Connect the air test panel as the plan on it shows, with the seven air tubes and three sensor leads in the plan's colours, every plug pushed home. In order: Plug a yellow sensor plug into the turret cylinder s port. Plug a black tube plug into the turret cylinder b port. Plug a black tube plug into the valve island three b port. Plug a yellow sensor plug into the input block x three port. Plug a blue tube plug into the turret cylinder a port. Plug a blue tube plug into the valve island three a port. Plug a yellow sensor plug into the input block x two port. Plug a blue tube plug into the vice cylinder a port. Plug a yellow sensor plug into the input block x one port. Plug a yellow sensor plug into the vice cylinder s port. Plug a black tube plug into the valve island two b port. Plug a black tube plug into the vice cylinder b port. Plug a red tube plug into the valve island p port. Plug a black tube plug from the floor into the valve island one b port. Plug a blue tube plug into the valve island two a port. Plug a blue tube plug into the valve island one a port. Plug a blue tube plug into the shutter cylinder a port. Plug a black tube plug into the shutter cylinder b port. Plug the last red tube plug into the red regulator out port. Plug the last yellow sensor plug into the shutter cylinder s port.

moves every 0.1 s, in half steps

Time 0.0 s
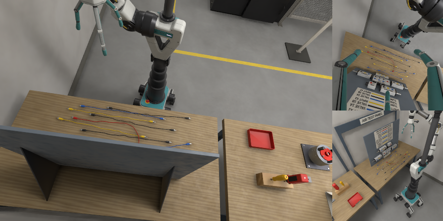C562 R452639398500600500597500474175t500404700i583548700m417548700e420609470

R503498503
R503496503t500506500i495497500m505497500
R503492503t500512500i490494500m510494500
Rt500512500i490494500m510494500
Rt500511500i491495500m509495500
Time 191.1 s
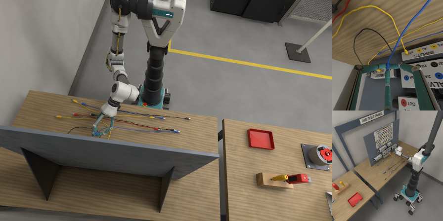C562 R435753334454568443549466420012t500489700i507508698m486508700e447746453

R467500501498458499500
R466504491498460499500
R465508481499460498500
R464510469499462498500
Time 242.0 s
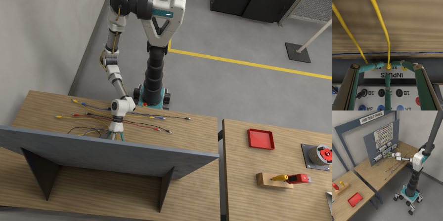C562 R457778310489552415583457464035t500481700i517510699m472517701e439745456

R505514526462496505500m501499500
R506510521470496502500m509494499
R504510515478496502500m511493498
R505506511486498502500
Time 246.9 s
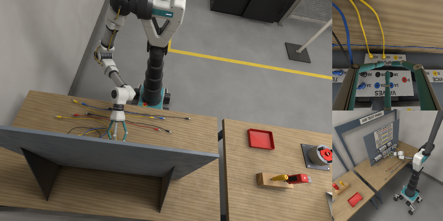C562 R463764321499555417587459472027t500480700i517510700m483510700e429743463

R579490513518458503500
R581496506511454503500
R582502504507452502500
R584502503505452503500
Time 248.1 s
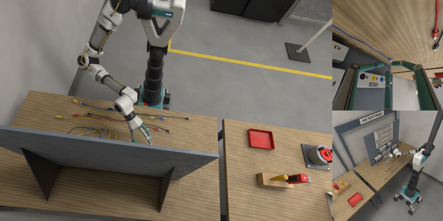C562 R510767323553566447584466542027t500480700i517510700m483510700e415725435

R599518474504454505500
R601526459501458504500
R589534446501468504500e573476413
R571536442501480502500
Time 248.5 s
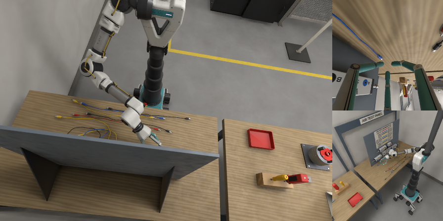C562 R527772317563568461573467560027t500480700i517510700m483510700e423719419

R547528453
R528520467
R513510482
R508504491
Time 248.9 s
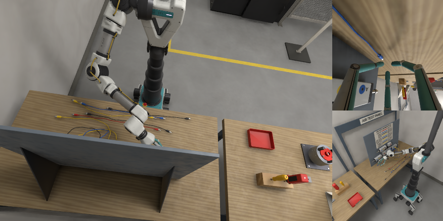C562 R532776311564568463571467562027t500480700i517510700m483510700e432718412

hold
hold
hold
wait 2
R504510486500498500500t500503499i496498499m504498499
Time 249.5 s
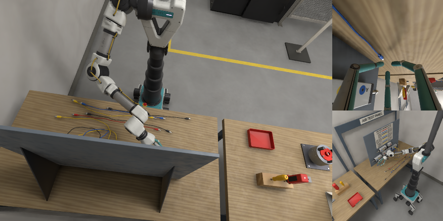C562 R532776310563568463571467562026t500481700i517510700m483510700e432718412

R508522469500496500500t500508497i490494496m510494496
R511538451501496502500t500503499i497498499m503498499
R512548447501496502500t500506499i493496498m507496498
R510546462t500497502i504503502m496502502
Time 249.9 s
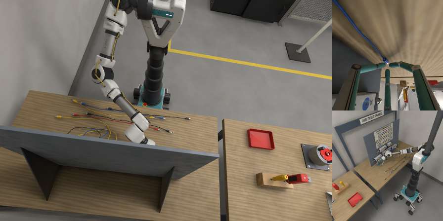C562 R534783303564568465570467564009t500488698i509505697m491505697e440716407

R505536482
R503522495i505503502
hold
hold
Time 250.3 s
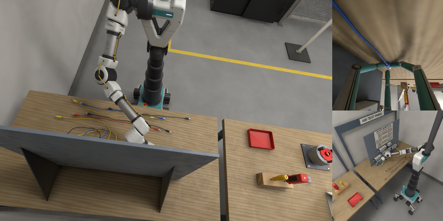C562 R534787301564568465570467564018t500485699i513509699m486508699e444716405

hold
Rt500497500i502499500
Rt500497501i503499501
hold
R501504504t500496501
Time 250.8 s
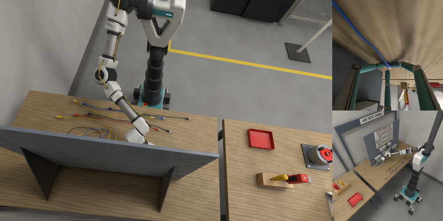C562 R534787301564568465570467564018t500485699i513509699m486508699e444716405

Rt500496501i504499501
hold
Rt500496501
Ri505499501
Rt500513498i483489493m501500500
hold
Rt500510498i486491494
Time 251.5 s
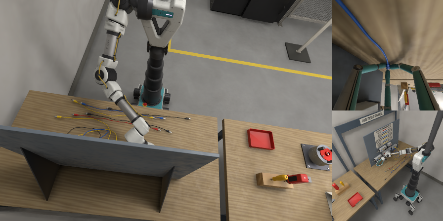C562 R534787301564568465570467564012t500489699i504509697m487508699e444716405

Rt500507499i494488496
Ri500487498
Rt500508498i502488498
Ri501488498
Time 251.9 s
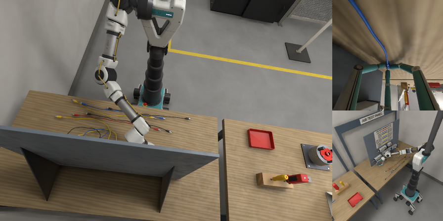C562 R534787301564568465570467564012t500489700i507508697m487508699e444716405

hold
Ri495489497
hold
hold
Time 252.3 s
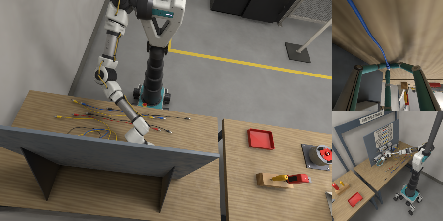C562 R533787301564568464570467564013t500489700i509508698m487508699e444716405

hold
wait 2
R505500505
R505496505
R512484507500498500500
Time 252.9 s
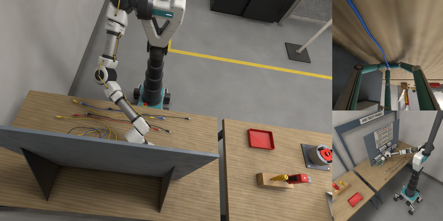C562 R534787301564568465570467564013t500489700i509508698m487508699e444716405

R524472512
R552466523500496500500
R583472537500494500500
R607480547500492500500
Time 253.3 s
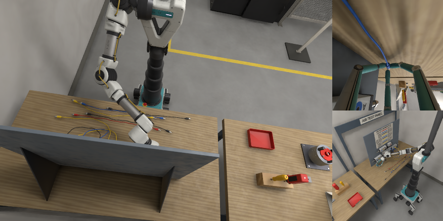C562 R541783304565568466568467565013t500489700i509508698m487508699e445716405

R616484550500492500500
R619484552500492500500
R619486553500492500500
R618490556500490500500
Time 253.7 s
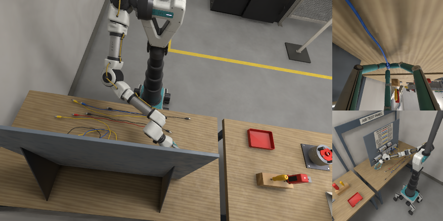C562 R558781311566568469565467568013t500489700i509508698m487508699e455718405

R618494558500490500500
R616496556500490500500
R616498558500492500500
R616498558498492501500
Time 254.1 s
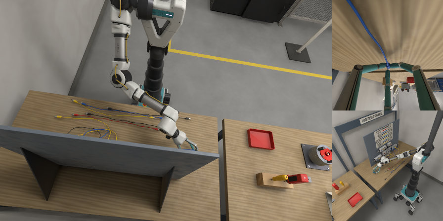C562 R581780322568568474561467572013t500489700i509508698m487508699e466720405

R616500558498490501500
R614504559498490501500
R610510558500490500500
R596518552500490500500
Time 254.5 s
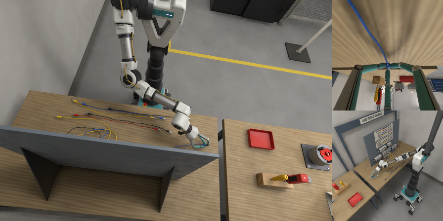C562 R601781332570568477557467576013t500489700i509508698m487508699e480720407

R579524542500492500500
R549528528
R525526516
R508518506
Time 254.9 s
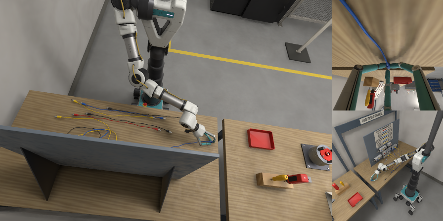C562 R611786338570568480554467578013t500489700i509508698m487508699e490719409

hold
hold
hold
hold
Rt500504499i497495498
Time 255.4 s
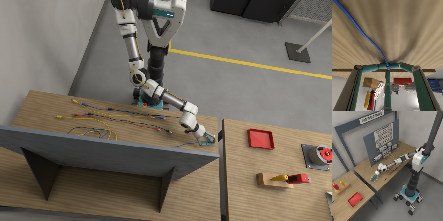C562 R611787338570568480554467578013t500489700i509508698m487508699e490719410

Rt500499500i500500501
Ri501500500m499501500
Rt500498500i501500500m498501500
Rt500498500i502500499m497502500
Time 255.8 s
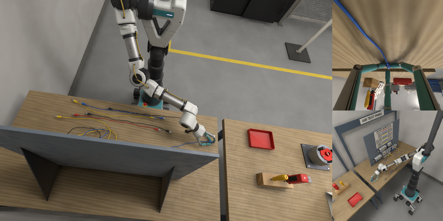C562 R611787338570568480554467578016t500487700i511509698m486508699e490719410

Rt500497500i502501500m497502500
Rt500496500i503502500m498501500
Rt500495500i502501500m500499500
Ri499500500m501499500
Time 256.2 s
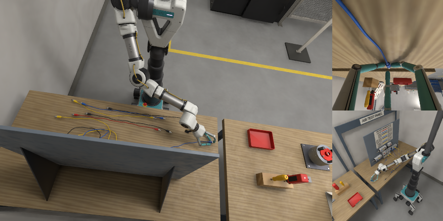C562 R612787338570568480554467578022t500484699i514511698m483510699e490719410

Ri498499500
Rt500497501
hold
R501490502
R498472501
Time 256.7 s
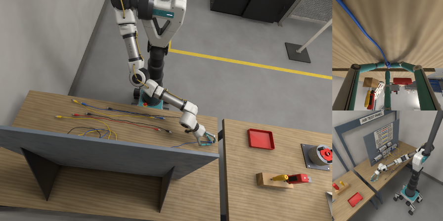C562 R611786338570568480554467577022t500481700i512510698m484509699e490719410

R488462501500508500500
R470464504500522500500t500499500i502500500
R452476505500536500500i503500501
R441484506500542500500t500500499i503500501
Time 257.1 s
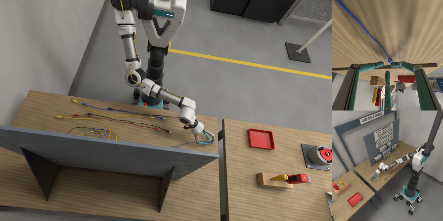C562 R605781338567569471564467569024t500480700i514510699m484509699e484723412

R438486503500546500500i503500501
R437488503500546500500
R438488503498548499500
R438490503498548501500
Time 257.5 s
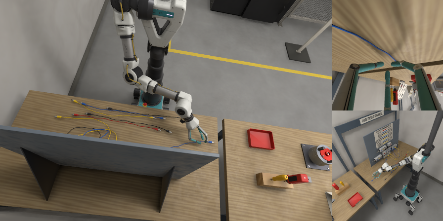C562 R594779337556568454581467549025t500481699i516509699m484509699e479733423

R440490502498548501500
R440490500498548501500
R440492500498548501500
R440490500498548501500
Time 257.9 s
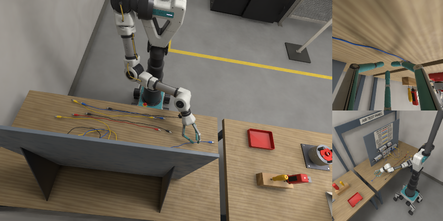C562 R582778336541568440591467525025t500481699i516509699m484509699e480739433

R440490502500546500500
R440490500500546500500
R440490500498548501500
R442490500499548502500
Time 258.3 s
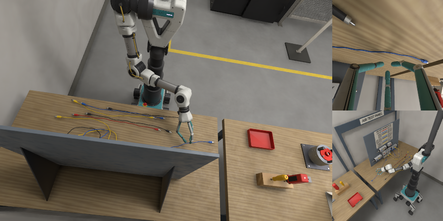C562 R570776335523568431594467499025t500481699i516509699m484509699e483742441

R442490500499548502500
R443490497500548500500
R441490496500548500500
R441490498500546500500
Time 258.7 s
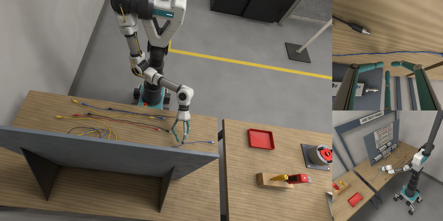C562 R558774334503568427590467473025t500481699i516509699m484509699e489742445

R441492498499546502500
R441490496499548502500
R443488496499548502500e525486485
R443490496500548500500e515484471
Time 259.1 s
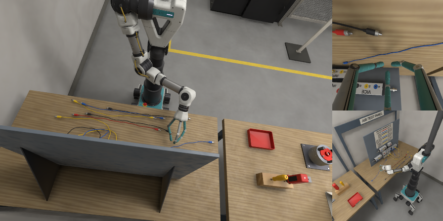C562 R548773334485568428581467452025t500481699i516509699m484509699e494741445

R440488494500546500500e510484464
R440490494500546500500e513482465
R440490492501546502500e511480459
R440490494501548502500e513476459
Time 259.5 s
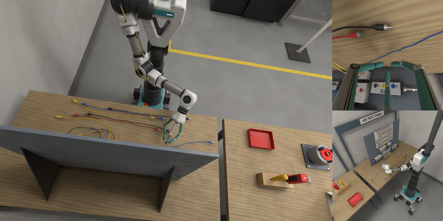C562 R536772333466568435565467431025t500481699i516509699m484509699e495738440

R440488492500548500500
R440488492500548500500
R438488493500546500500
R440490492501546502500
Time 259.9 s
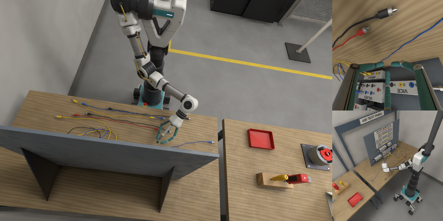C562 R524770332449568447543467416025t500481699i516509699m484509699e499734434

R438490493501546502500
R437490491500546500500
R429492485500546500500
R418498475500546500500
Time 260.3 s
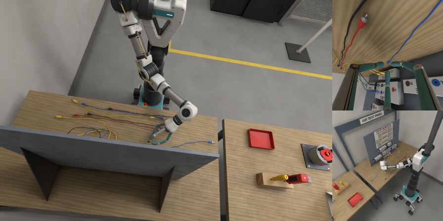C562 R510769331436568466515467407025t500481699i516509699m484509699e502729428

R407508460500544500500
R399518445500538500500
R401524439500528500500
R415528441500516500500
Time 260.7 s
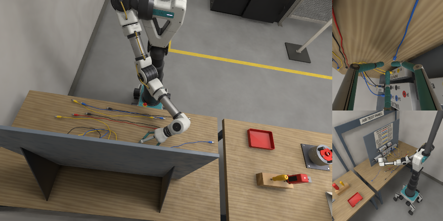C562 R493773322429568480495468405025t500481699i516509699m484509699e501721417

R434524450
R457518465498502501500
R476510480
R490504493
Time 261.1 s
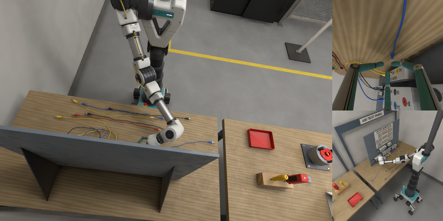C562 R485776316429568482493467406025t500481699i516509699m484509699e498717411

hold
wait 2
R500496500
hold
R500498500
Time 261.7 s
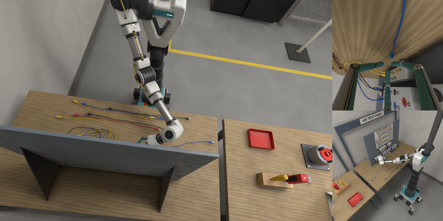C562 R485776316429568481493467406025t500481699i516509699m484509699e498717411

hold
hold
hold
hold
Re490496493
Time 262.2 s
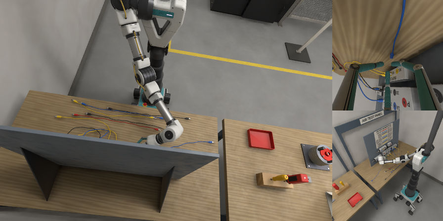C562 R485776316429568481493467406025t500481699i516509699m484509699e498717410

R502496501e477496486
Re465496481
Re460494478
Re458490477
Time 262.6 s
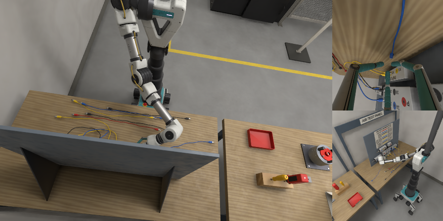C562 R485776315429568481494467406025t500481699i516509699m484509699e493717408

Re457486475
Re459482472
Re458478470
Re462474469
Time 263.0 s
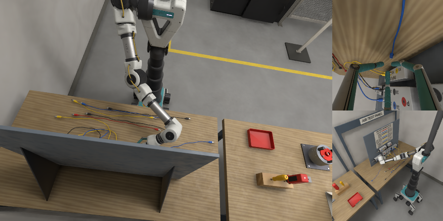C562 R485776315429567481494467406025t500481699i516509699m484509699e485714404

Re464470469
Re465464466
Re469458465
Re472456466
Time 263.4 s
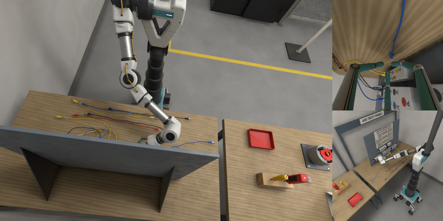C562 R485776315429567481494467406025t500481699i516509699m484509699e479709398

Re476452467
Re482448466
R499504498501502498500e499454473
R495516491501506498500t500507498i491495497m509495497
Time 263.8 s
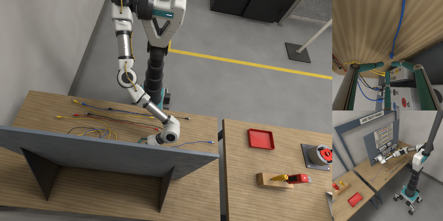C562 R484777315429568481493467406024t500481699i516509699m484509699e475701393

R495532483501508498500t500501500i499499500m501499500
R496548480502508499500t500503500i495497499m505497499
R496552487t500498502i502501502m497502502e616508534
R498542494500502500500t500503499i495497499m505498499e604504535
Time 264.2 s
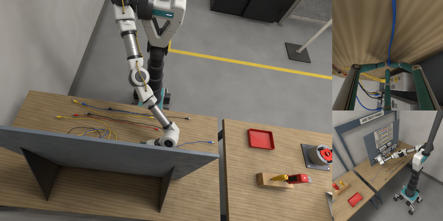C562 R483785312428568486489469406016t500484699i512507699m488507699e490701396

R498520494498500499500t500500501i503501501m497502501e569498524
Re539498514
R501500498i504502501
R501502502498500499500
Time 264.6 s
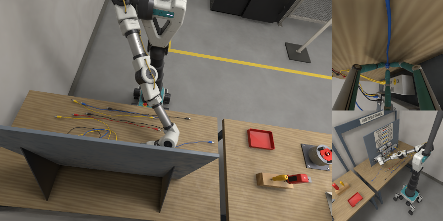C562 R483787311428568485489468406018t500485700i513508699m486508699e499701399

Rt500499500
R501502504i503501501
Rt500498500
hold
hold
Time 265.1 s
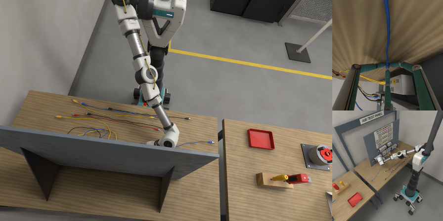C562 R483787311428568485489467406018t500484699i513508699m486508699e499701399

R498508509502496501500e460496482
R498502509502492499500e424496467
R497498505502490499500t500498501i504500501e412492469
R497494503499490498500
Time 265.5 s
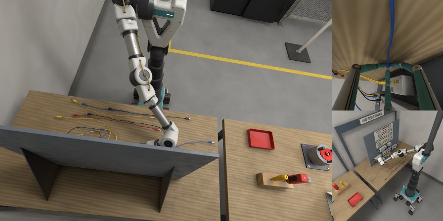C562 R483787311428568483491468406018t500486699i512510699m486508699e490700395

R497498503499492498500
R499502502499494498500t500498501i504500501
R499504502500496500500t500498501
hold
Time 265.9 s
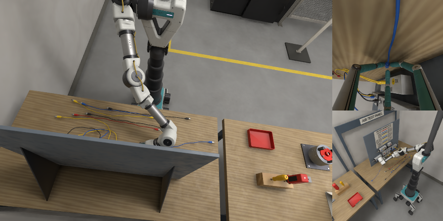C562 R483786311430568480496467406019t500484700i513508699m486508699e483699393

Ri504500502
hold
hold
Ri505501501
hold
Rt500499500
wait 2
R499504502
hold
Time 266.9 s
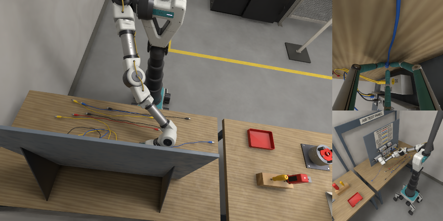C562 R483787311430568479496467406019t500484699i513508699m486508699e484699393

Rt500514497i483490493m501499500
hold
Rt500510498i486491494
Rt500506499i492487495
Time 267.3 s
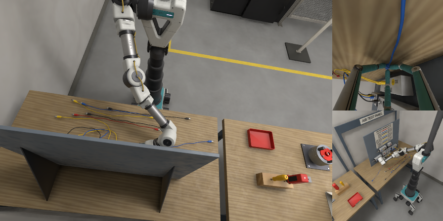C562 R482787311430568479496467406011t500489699i505509697m487508699e484699393

Ri495486496
Rt500507498i496487496
hold
hold
